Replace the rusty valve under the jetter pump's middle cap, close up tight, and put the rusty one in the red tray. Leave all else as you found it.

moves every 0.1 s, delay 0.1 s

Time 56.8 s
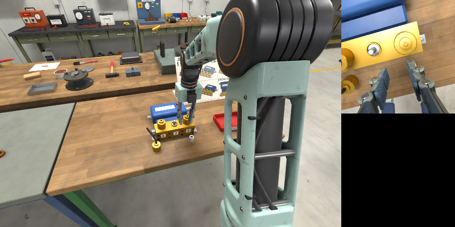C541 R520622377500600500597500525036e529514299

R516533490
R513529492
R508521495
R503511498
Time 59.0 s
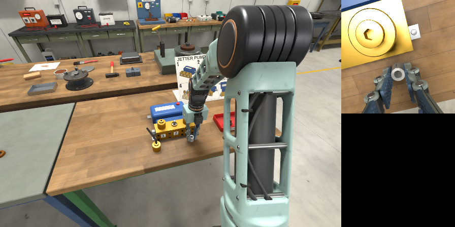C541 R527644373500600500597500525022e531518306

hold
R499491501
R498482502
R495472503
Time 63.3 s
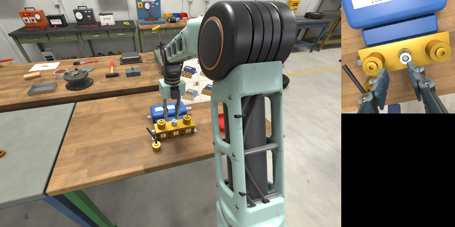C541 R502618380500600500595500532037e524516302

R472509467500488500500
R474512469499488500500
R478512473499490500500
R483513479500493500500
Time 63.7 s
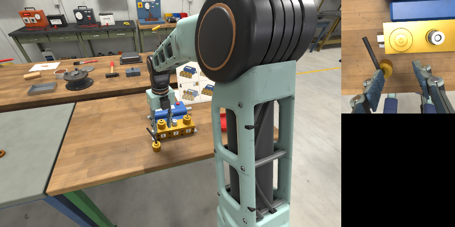C541 R490621367500600500588500548054e522513295

R488513485500495500500
R493509491499497500500
R497504497
hold
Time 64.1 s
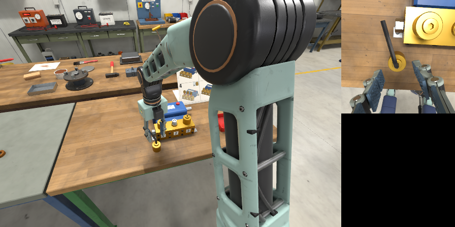C541 R485627360500600500584500555054e520512293

hold
R500509499
R500519499
R500525500
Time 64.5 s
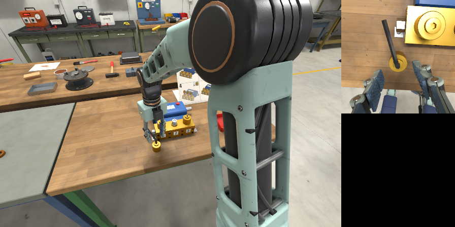C541 R484628360500600500584500555054e520513294

R500525500
R501521500
R500516500
R500513500
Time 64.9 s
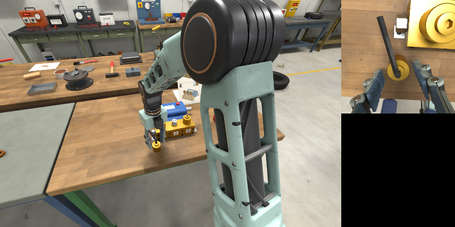C541 R485639359500600499584500555054e518516299

R500510500
R500505500
hold
hold
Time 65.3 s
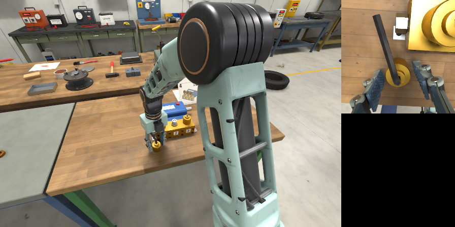C541 R485643359500600500584500555054e517517301

R500500500500500500476
hold
hold
hold
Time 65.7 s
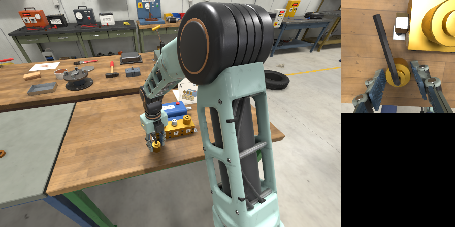C541 R485643359500600500584500555043e517517301

hold
hold
hold
hold
R501491500
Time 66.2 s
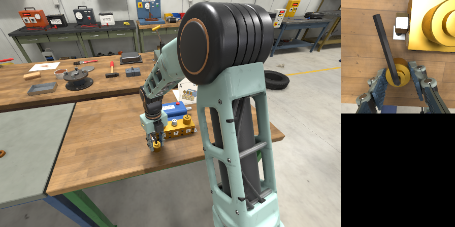C541 R485643359500600500584500555040e517517301

R502481502500501500500
R505470507501502500500
R508462512500504500500
R512458515500505500500
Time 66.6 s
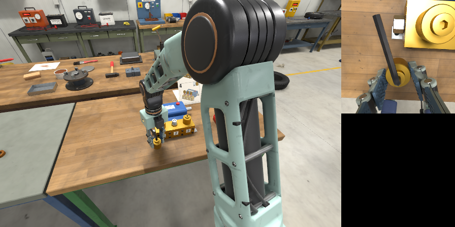C541 R486636361500600500584500553040e519515298

R514458518500506500500
R515465519500507500500
R515477518500507500500
R518487522500508500500
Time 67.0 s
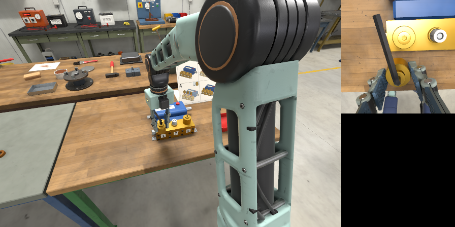C541 R491618368500600500589500546040e522513295

R522494526500509500500
R523499528500509500500
R523502528501509500500
R517506522501508500500
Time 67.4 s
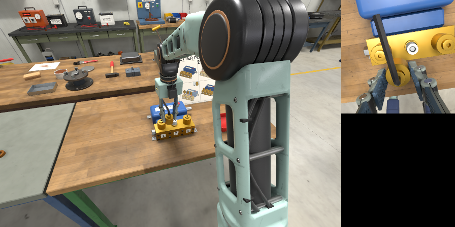C541 R501615379500600499594500534040e524515300

R512508515501506500500
R506505507
hold
hold
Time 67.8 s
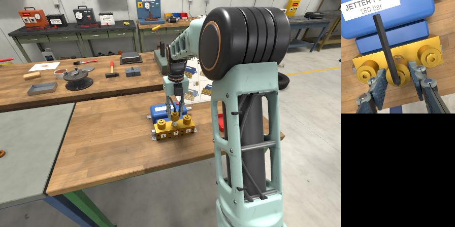C541 R506618386500600500597501525040e525518305

hold
R499506499
R499513499
R499516499
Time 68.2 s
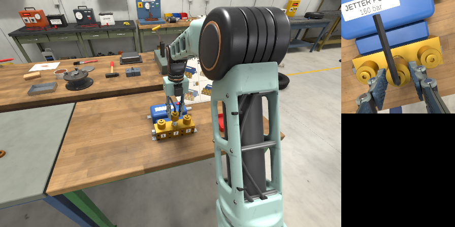C541 R506619386500600500597500525040e525519306

R499515499
R500512500
R500510500e495503502
hold
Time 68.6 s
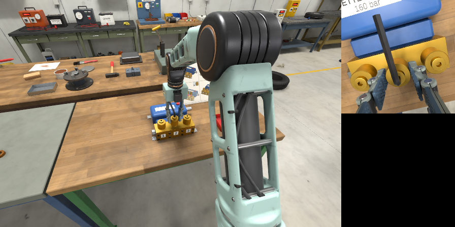C541 R506626385500600500597500525040e524520308

R500501499
hold
hold
R500501499500511500500
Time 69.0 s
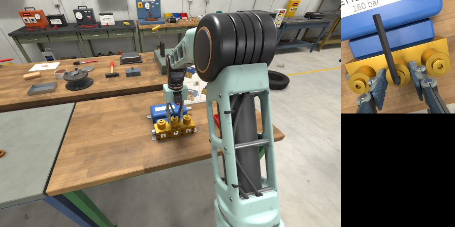C541 R506627386500600500597500526040e523520308

R500501499500523500500
R500501499500534499500
R500501499499543499500
R500501499499547499500
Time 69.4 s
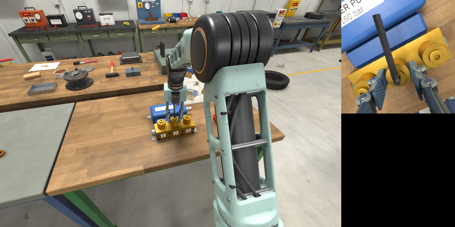C541 R506627386500600500600500494040e521520307

R500501499500547499500
R500501499500546499500
R500501499499544499500
R500501499499533500500
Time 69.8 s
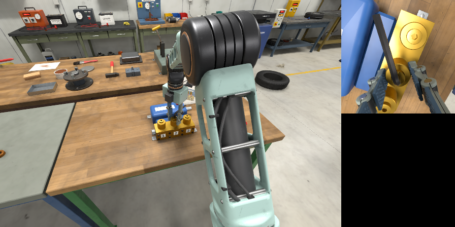C541 R506627386500600501571501430040e517520306

R500501499499521500500
R500501499499510499500
hold
hold
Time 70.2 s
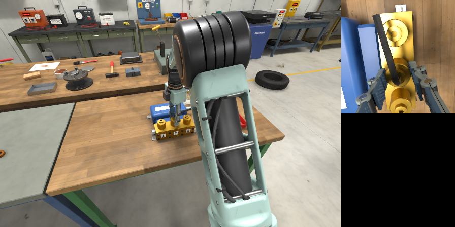C541 R506627386500600501542501409040e514521306

R500501499499500500514
hold
hold
hold
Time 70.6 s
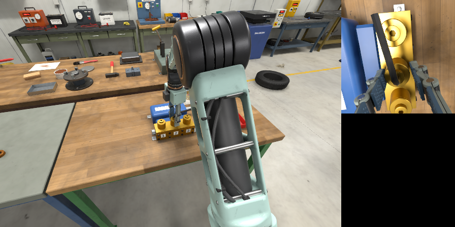C541 R506627385500600500541500409049e514521306

R501499500
R501491500
R500482501
R500474501
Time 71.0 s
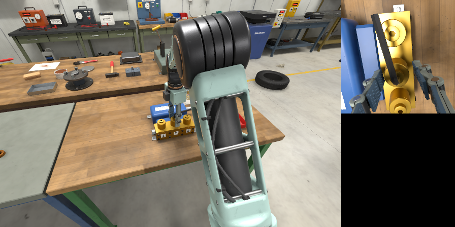C541 R506626385500600500542500409054e515520305

R501471502
R503473506
R506479511500500500460
R508489516500500500460
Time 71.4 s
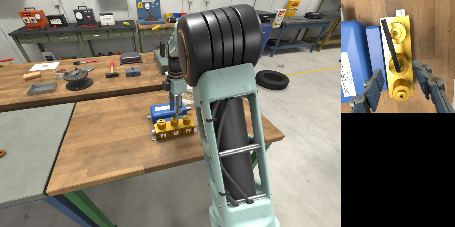C541 R507614387500600500542500409054e516519303

R509498518500500500460
R508507517500500500460
R507513514500500500470
R504518508
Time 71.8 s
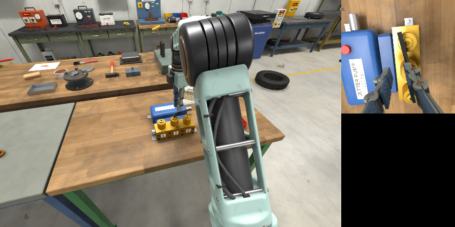C541 R510612394500600500542500409016e517522309

R502519504
R501512501
hold
hold
